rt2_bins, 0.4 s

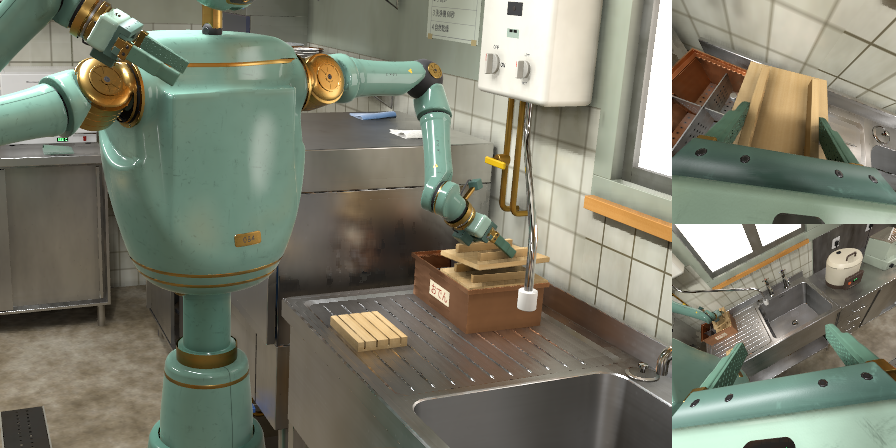R 314 -254 1518, 51 70 -51, 79 -61 -4, 110. L 223 635 1076, 18 76 -63, 98 -19 5, 92. Base. Camera 1472 -931 1656, -73 63 -26, 64 76 4

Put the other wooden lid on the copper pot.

0 128 128 128 128 128 128 0 66 149 123 125 127 111 66 128 128 128
